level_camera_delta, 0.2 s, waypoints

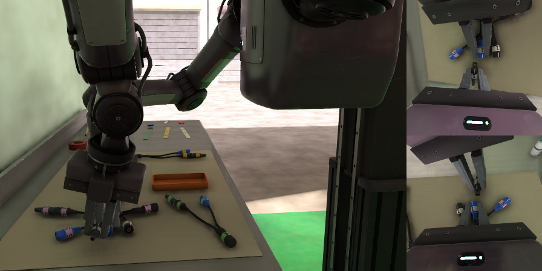R -168 297 633, 11 75 -65, -99 0 -16, 16. L -171 279 576, -25 95 16, 97 24 5, 15. Base. Camera 1136, 0 22 98, 100 0 0

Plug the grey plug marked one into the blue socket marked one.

R500499499500502500484 L500499499500500500485 B501500500
